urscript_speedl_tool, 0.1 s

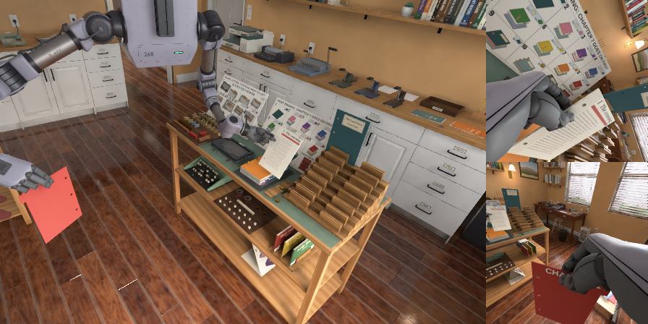R -529 560 648, 33 85 41, 90 -15 -40, 0, tips 15 40 124, 21 52 126, 5 51 125, -12 43 55, -28 40 51. L 209 674 1200, 78 8 -62, -54 -42 -73, 0, tips 15 -42 124, 21 -54 125, 5 -53 124, -12 -43 56, -28 -40 50. Base. Camera 867, 5 56 82, 100 -8 0

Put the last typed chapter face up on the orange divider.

speedl(in_tool([0.000, 0.000, 0.000, 0.00, 0.00, 0.00]), a=5) # right
rq_move(255) # right
set_thumb([0.000, 0.000, 0.000]) # right
set_index([0.000, 0.000, 0.000]) # right
set_middle([0.000, 0.000, 0.000]) # right
set_ring([0.000, 0.000, 0.000]) # right
set_little([0.000, 0.000, 0.000]) # right
speedl(in_tool([-0.044, -0.061, -0.065, 0.02, -0.18, -1.04]), a=5) # left
rq_move(255) # left
set_thumb([0.000, 0.000, 0.000]) # left
set_index([0.000, 0.000, 0.000]) # left
set_middle([0.000, 0.000, 0.000]) # left
set_ring([0.000, 0.000, 0.000]) # left
set_little([0.000, 0.000, 0.000]) # left
set_base([0.000, 0.000, 0.00])
